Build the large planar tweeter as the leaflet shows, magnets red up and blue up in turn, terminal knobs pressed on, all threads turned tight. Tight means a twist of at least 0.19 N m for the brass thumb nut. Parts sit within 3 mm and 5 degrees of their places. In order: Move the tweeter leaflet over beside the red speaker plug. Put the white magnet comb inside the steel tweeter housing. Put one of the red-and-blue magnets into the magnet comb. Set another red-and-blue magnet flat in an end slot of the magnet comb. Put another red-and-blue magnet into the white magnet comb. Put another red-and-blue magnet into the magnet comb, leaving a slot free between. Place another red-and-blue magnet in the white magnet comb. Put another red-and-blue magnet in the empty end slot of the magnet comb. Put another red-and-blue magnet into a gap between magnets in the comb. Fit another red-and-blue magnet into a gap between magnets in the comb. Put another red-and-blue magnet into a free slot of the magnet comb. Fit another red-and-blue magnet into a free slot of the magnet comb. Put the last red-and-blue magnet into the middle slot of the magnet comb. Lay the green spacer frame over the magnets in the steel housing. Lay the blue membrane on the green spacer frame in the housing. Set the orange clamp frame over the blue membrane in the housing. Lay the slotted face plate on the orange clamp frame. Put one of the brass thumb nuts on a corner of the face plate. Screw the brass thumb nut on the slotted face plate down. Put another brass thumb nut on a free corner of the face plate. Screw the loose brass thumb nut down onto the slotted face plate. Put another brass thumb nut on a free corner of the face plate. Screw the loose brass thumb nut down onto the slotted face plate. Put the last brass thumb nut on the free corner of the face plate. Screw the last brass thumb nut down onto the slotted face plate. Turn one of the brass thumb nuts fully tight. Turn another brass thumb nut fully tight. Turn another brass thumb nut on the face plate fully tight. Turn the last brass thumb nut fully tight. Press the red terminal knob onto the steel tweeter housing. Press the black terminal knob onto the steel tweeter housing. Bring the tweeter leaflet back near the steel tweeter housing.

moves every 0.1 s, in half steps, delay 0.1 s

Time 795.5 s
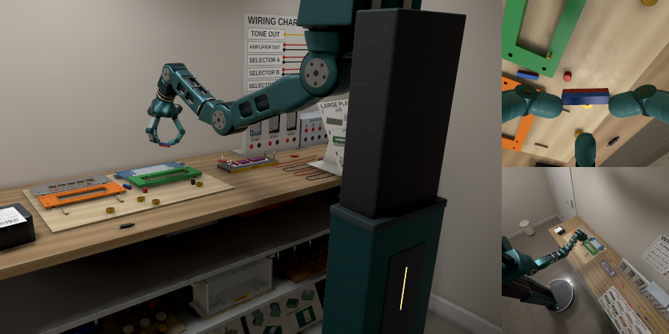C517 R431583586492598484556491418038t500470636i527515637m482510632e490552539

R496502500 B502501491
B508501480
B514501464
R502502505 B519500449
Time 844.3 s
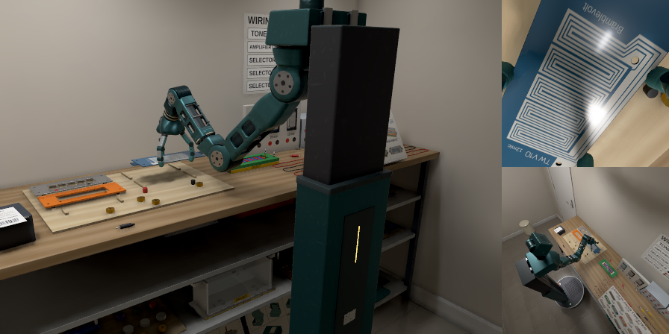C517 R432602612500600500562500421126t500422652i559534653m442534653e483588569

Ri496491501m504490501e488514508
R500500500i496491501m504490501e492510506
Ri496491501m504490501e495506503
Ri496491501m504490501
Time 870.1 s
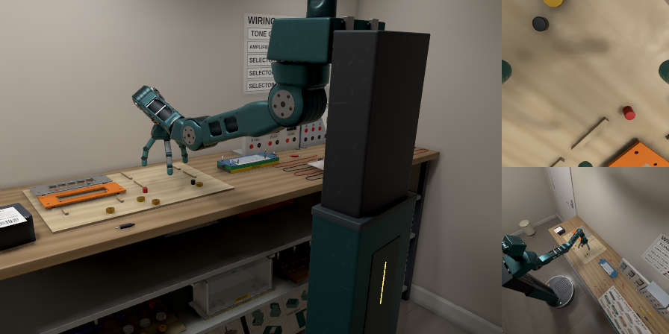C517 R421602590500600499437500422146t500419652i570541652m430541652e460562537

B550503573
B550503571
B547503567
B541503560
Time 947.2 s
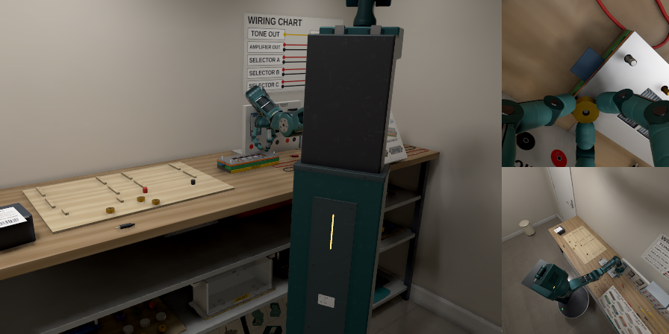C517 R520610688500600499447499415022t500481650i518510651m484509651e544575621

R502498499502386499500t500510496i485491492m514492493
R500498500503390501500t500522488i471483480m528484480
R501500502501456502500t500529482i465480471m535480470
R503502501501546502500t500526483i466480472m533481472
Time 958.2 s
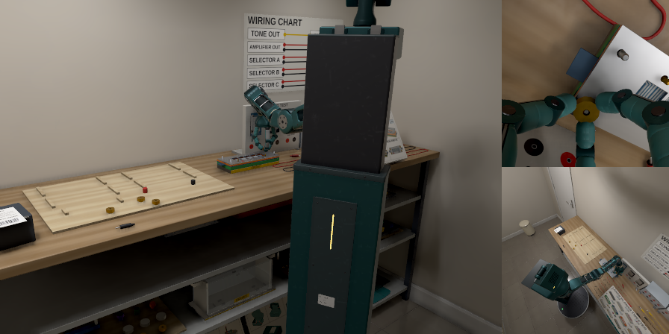C517 R520610688500600500431500428022t500481651i518510652m484509651e542572622

R502500499500388500500t500497501m498501501
R502500499500386500500t500510496i484491492m514492493
R501500502500390500500t500523488i471483480m527484481
R501500502502454499500t500529482i465480471m535480471
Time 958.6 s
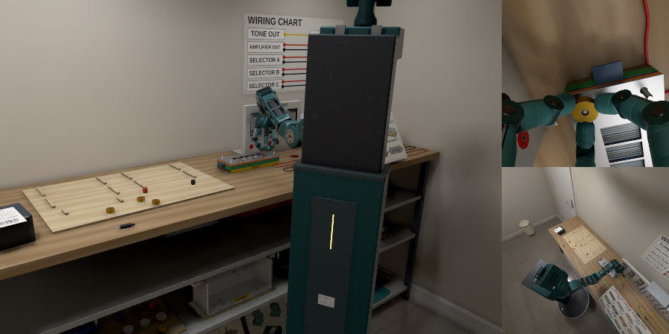C517 R520610688500600500508500400018t500482650i516509650m486508650e550582619

R503498501501546502500m533481472
R503498501501598502500t500525484i466480472m532481473
R502498499500612500500t500521488i471483479m527484480
R502498499500614500500t500510495i485492492m513492492
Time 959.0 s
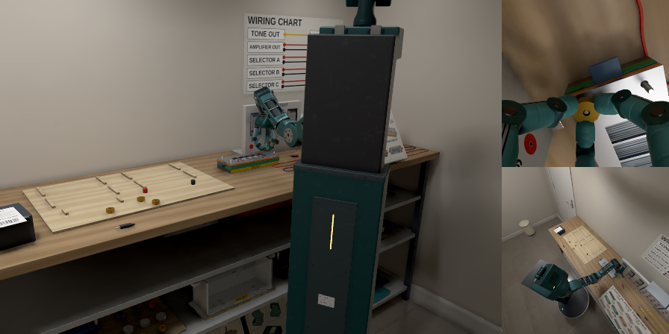C517 R520610688499600500455500411017t500483650i515509650m487508650e545577620

R500498500500612500500t500499500i499500500m501500500
R500498500499546498500t500499500i501500500m499500500
R500498500499454498500t500499500i501501500m499500500
R499500498500402500500
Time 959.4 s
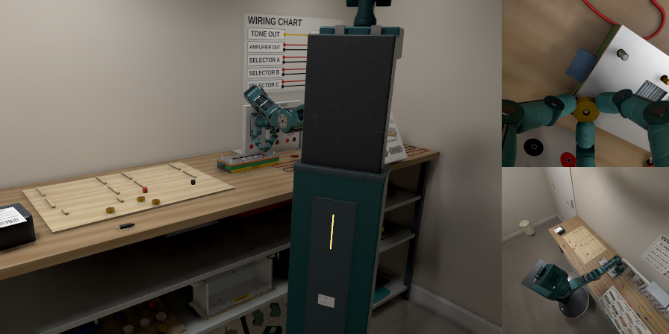C517 R520610688500600500431499428022t500481650i518510651m485509651e542571622

R501500497502388499500t500497502i501500501m498501501
R502500499502386499500t500510496i485491493m514492493
R503500501500390500500t500523488i471483480m528484480
R503500501501454502500t500529482i465480471m535480471
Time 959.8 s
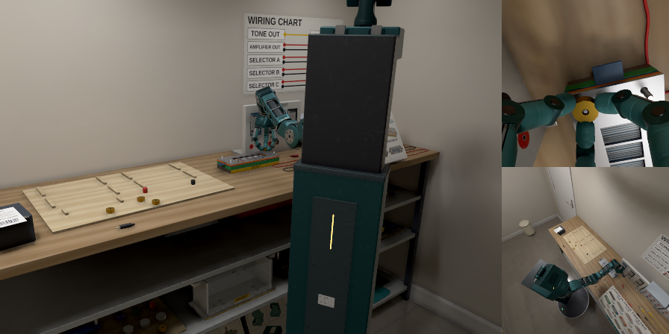C517 R520610688501600500508500400018t500482650i516509651m486508650e549582619

R503500501501546502500t500527483
R503498501500600500500
R502498499500612500500t500523486i468482475m530483476
R502498499500612500500t500511495i484491491m515491491
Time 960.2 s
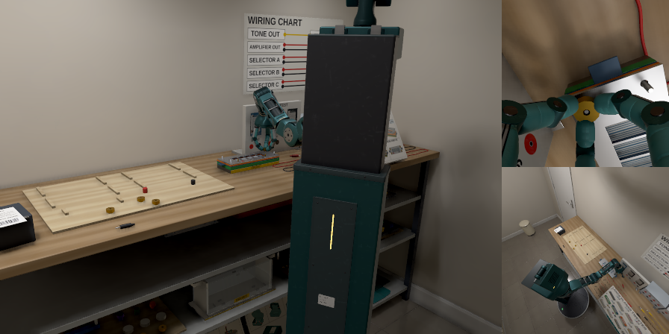C517 R520610688500600500454500411016t500483650i516509650m487508650e545577620

R502498499500610500500t500499500i499500500m500500501
R502498499500546500500i501500500m499500500
R499500498500456500500t500499500i501501500m499500500
R499500498500402500500m500500499
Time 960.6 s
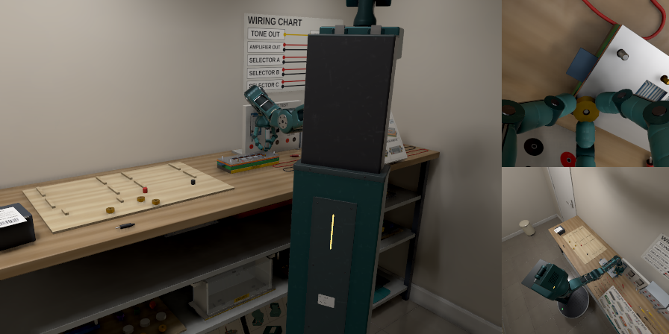C517 R520610688499600500431499428021t500481651i518510651m484509651e542571622

R502500499502388499500t500497502i501500501m499501501
R503500501502386499500t500511495i485491492m515491492
R502500499500390500500t500523488i471483480m529483480
R501500502500454500500t500529482i465480471m536480470
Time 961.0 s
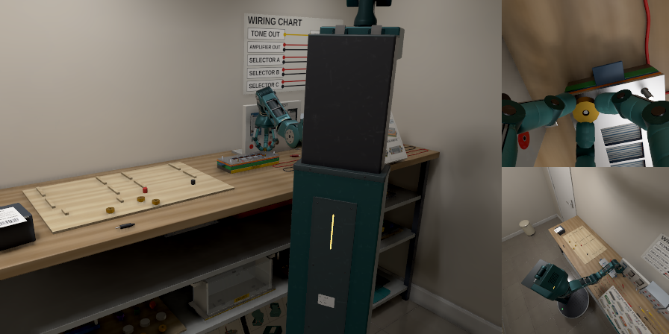C517 R520610688500600500507500400018t500483650i516509650m486508651e550582619

R503498501501546502500t500527483
R502498499501598502500t500525484
R502498499500612500500t500523486i468482475m531482475
R502498499499614498500t500511495i484491491m515491491
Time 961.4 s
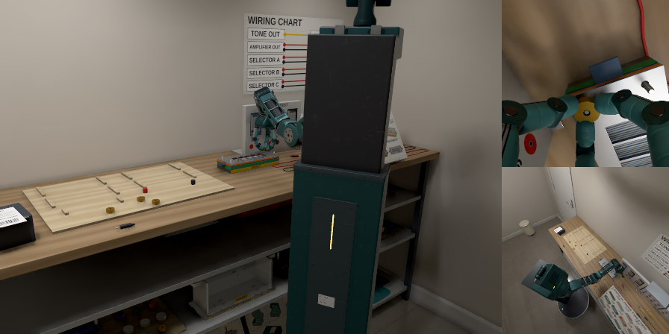C517 R520610688499600500455500411016t500484650i516509650m487508650e545577620

R501498497499612498500t500499500i499500500m500500501
R501498497501546497500t500499500i501500500m499500500
R499498498500454500500t500499500i501501500m499500500
R499500498500402500500m500500499
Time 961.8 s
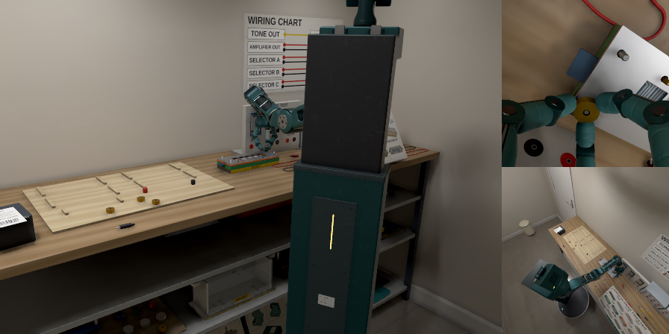C517 R520610688500600500431499428022t500481651i518510651m484509651e542571622

R502500499500388500500t500498501i501501501m500500501
R503500501500386500500t500511495i485491492m516491491
R503500501500390500500t500524487i471483480m529483479
R503500501503422501500t500529482i465480472m536479469
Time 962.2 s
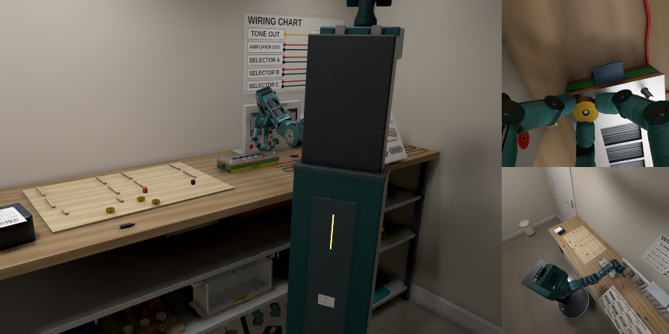C517 R520610688500600499508499400018t500483650i516509650m486508651e550582619

R503498501503466501500t500527483m534480470
Rt500525484
Ri465480472m534481471
Rt500523486i468482476m531482475
Rt500511495i484491492m516491491
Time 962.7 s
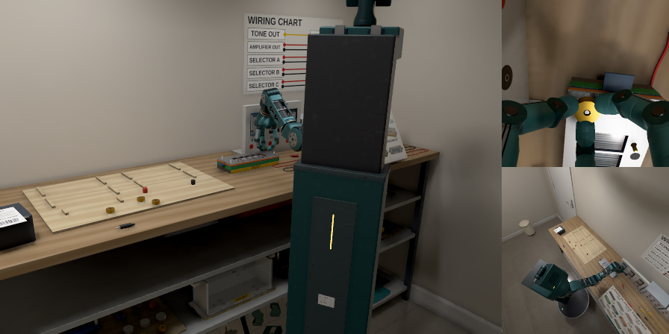C517 R520610688500600501523500403017t500484650i516509650m487508650e551583618

Rt500499500i500500501m501500500
Rt500499500i501500500m499500500
Rt500499499i501501499m499500499
Rt500499499i501501499m499500499
Rt500497500i503502500m498501499
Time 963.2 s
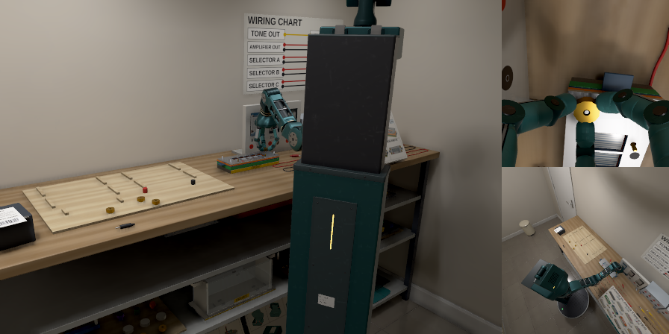C517 R520610688500600501523501403022t500481650i518510651m484509651e551583619

Rt500492501i506503501m492504500
Rt500492502m491505501
Ri504502501
Ri501501501m498501501
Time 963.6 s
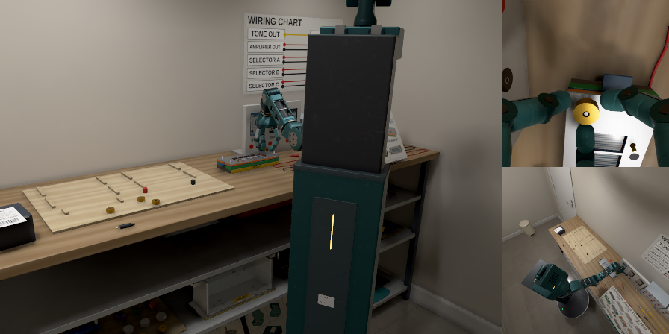C517 R520610688500600501523501403037t500474651i523513651m476514651e551583619

hold
Rt500509497i488493495m513493495
Rt500502500i498499500m502499500
Rt500504499i495497498m506497498
